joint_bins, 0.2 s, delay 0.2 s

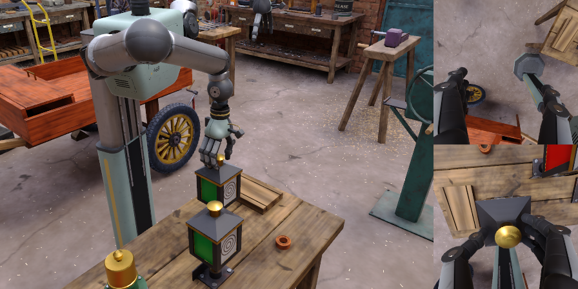R joints 114 32 -119 125 -70 7 -75, 425 -163 253, 2 -8 -100, -27 -96 7, 65, tips 0 -40 145, 23 36 146, 0 42 147, -23 36 147. L joints 16 142 -5 120 -73 50 -152, 331 453 516, 0 0 -100, 0 -100 0, 126, tips 0 76 145, 23 -74 147, 0 -74 147, -23 -74 147. Torso joints 843. Base. Camera 848 -1053 870, -38 78 -50, 90 43 -1

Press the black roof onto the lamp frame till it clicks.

147 128 129 129 128 147 128 117 128 128 128 128 128 128 128 127 128 128 128 128 128 128 128 128 128 128 128 255 128 128 128 128 128 128 128 128 128 128 128 128 128 128 128 128
